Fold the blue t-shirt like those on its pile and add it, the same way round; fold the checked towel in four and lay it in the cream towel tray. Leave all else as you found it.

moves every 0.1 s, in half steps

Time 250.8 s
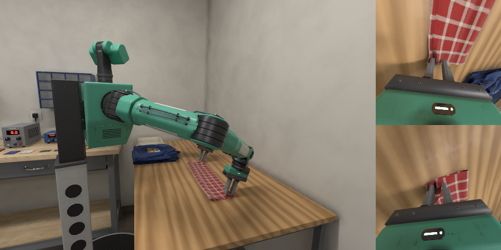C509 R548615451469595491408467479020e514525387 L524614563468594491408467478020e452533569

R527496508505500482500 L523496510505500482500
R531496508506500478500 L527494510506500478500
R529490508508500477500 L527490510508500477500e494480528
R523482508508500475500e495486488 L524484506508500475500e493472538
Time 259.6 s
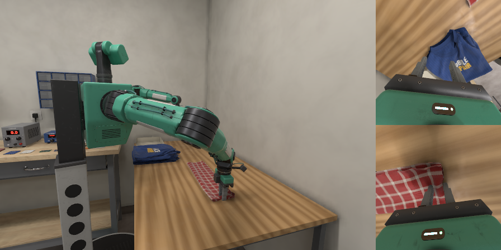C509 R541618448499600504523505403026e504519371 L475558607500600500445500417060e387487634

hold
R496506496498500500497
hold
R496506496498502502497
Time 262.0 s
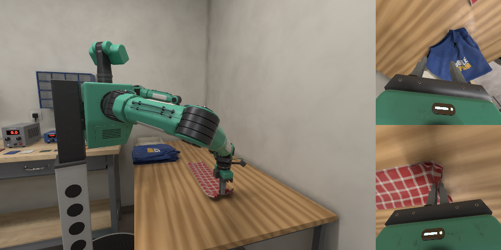C509 R540612450499600505522505403008e504518370 L475558607500600500445500417060e387487634

R490458523506500502500
R492464523506500502500
R492470523506500500500
R492478521
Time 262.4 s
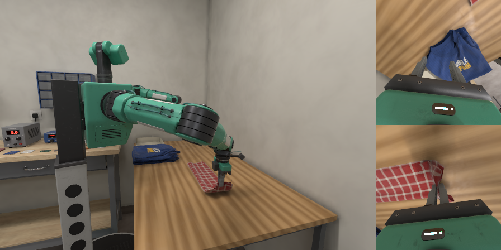C509 R539605455498600509522509403008e504517370 L475558607500600500445500417060e387487634

R495484514502500500500
R495490508
hold
hold
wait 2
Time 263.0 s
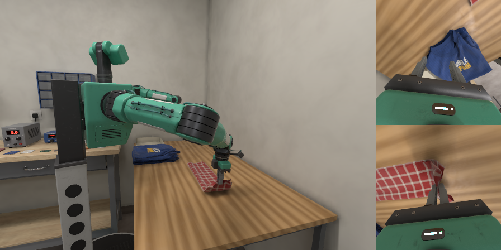C509 R539603456498600509522510403008e504517371 L475558607500600500445500417060e387487634

hold
R495488508
R495474516
R492460525
R489452533
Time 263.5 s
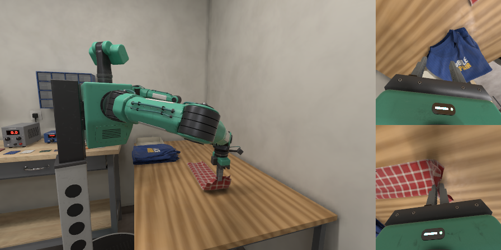C509 R538599459498600510522510403008e505516372 L475558607500600500445500417060e387487634

R487448539
R485448543
R484454545e524488530
R486458547e525490534
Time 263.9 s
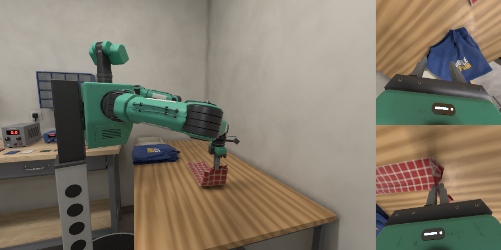C509 R535589468498600510522510403008e509514376 L475558607500600500445500417060e387487634

R486460551498500500500
R484462551494500500500
R484466551492500497500
R484468553492500497500
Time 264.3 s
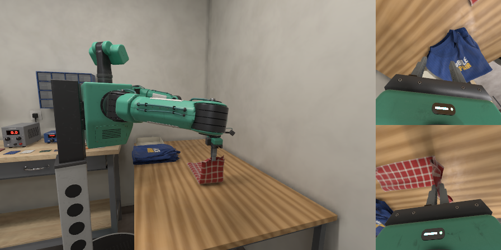C509 R533581479498600506522506403008e515513385 L475558607500600500445500417060e387487634

R484470555492500497500
R486470555492500497500
R484476555492498497500
R484480557490498497500
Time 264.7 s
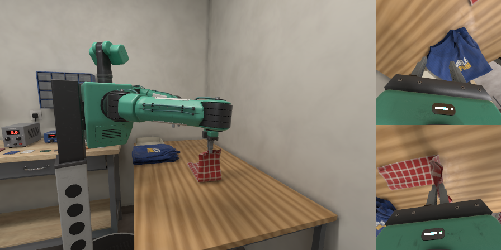C509 R530576490500600501522501402008e521512399 L475558607500600500445500417060e387487634

R483486559490500497500
R483494559490500497500e524490582
R486502557490500497500
R486504557490500497500
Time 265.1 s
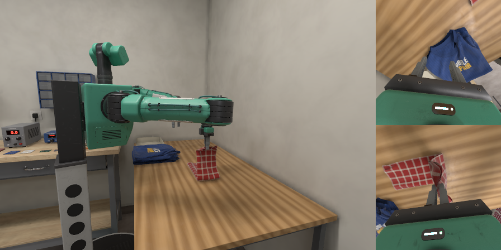C509 R527574504502600492523492403008e526511415 L475559607500600500445500417060e386488634

R486508557490500495500
R486514557490500495500
R484518557490500497500
R484520555488500497500
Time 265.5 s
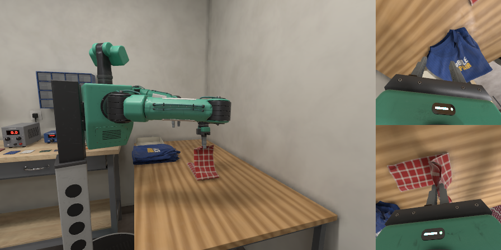C509 R524577517504599485522484404008e528512433 L475558607500600500445500417060e386488634

R486522553488500495500
R488524553490500495500
R488526551490500497500
R488528549488500497500
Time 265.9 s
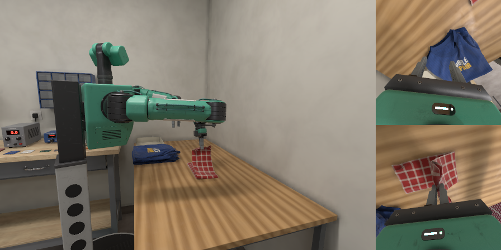C509 R521583529507597476522475406008e527514450 L475558607500600500445500417060e386488634

R488532547488500495500
R488536545488500495500
R489540541490500495500
R489544539490500495500
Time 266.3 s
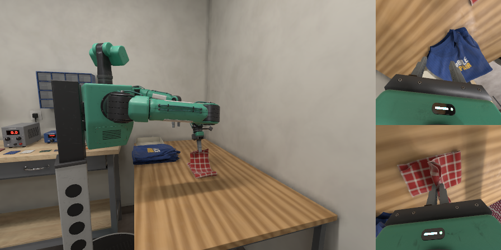C509 R519591539509594467521466408007e523518466 L475558607500600500445500417060e386488634

R491546537488500497500
R491548535488500497500
R492548531488500495500
R492548527486498495500
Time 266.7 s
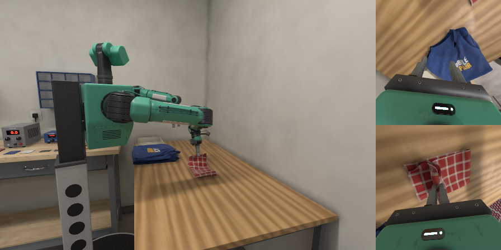C509 R517601547511590459519457412007e516524480 L475558608500600500445500417060e386488634

R492544523486498495500
R493540517490500495500
R497530512492500497500
R498520506496500498500
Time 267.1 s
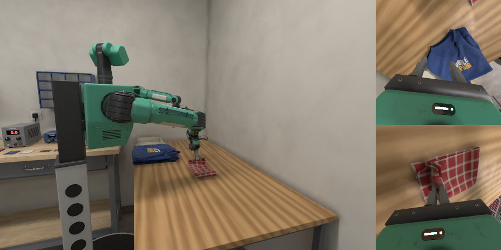C509 R516610552514586451519449416007e509530491 L475558608500600500445500417060e386488634

R498510502498500498495
hold
hold
hold
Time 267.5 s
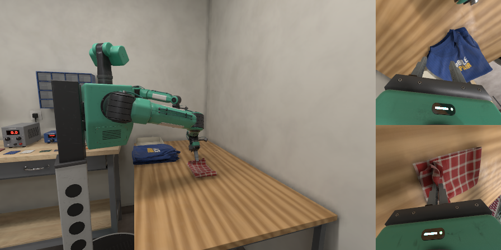C509 R516612552515585450518448417005e507531492 L475558607500600500445500417060e386488634

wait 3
R500498496
R500498494
R500498494
hold
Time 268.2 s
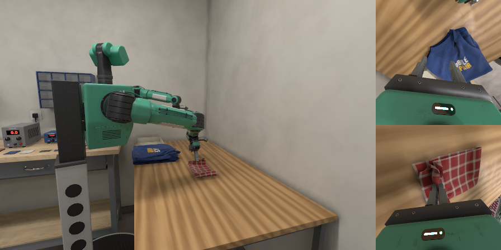C509 R516612552515585450518448417005e508531492 L475558607500600500445500417060e386488634

hold
R500498498500500500517
hold
hold
hold
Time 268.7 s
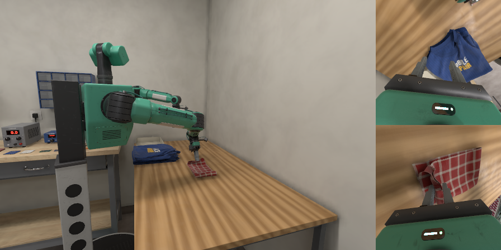C509 R516612552515585450518448417022e508531492 L475558608500600500445500417060e386488634

hold
hold
R498498506506500502500
R495498518510500503500
